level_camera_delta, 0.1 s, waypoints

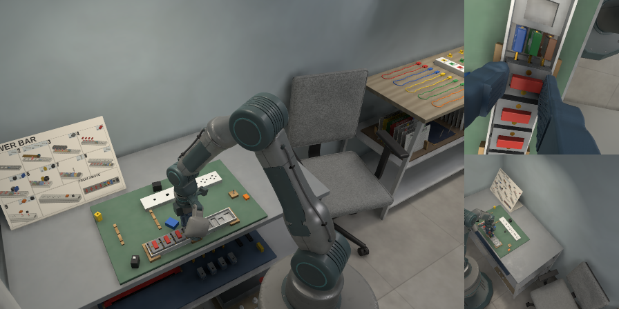R -124 1007 799, 6 99 -11, 49 -12 -86, 35. Base. Camera 1862, 1 64 77, 100 -1 0

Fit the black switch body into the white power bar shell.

R500500501 B501499500
